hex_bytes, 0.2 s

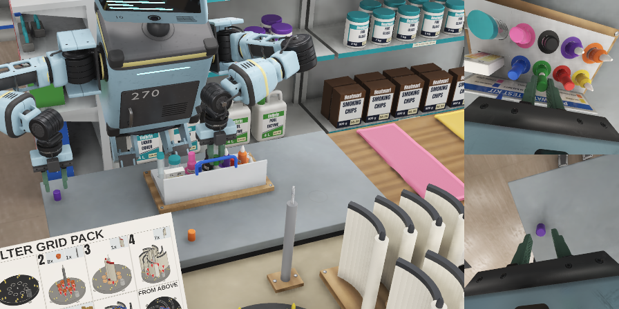R -495 1092 1472, -1 100 0, 94 1 35, 39. L -28 1037 1542, 0 100 0, 94 0 34, 19. Base. Camera 1142, 1 55 83, 100 -2 0

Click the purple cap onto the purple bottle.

80C7F984D800800800A437FF7FE8A0800800800E98800800800
